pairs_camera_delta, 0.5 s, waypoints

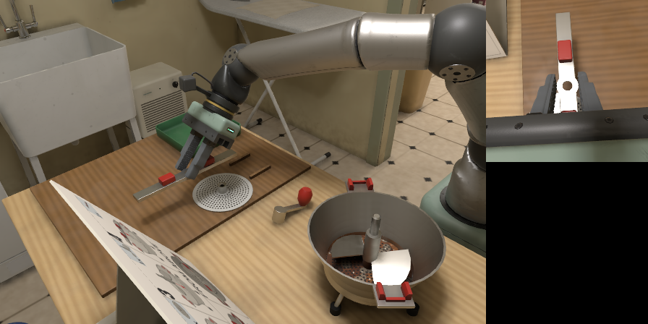R -108 12 764, -48 87 10, -61 -41 67, 27. Camera 1390, -7 -82 -57

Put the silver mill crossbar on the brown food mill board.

position x=-78 y=+12 z=+78 rotation rx=+1.0 ry=+9.8 rz=+7.4 grip=-10
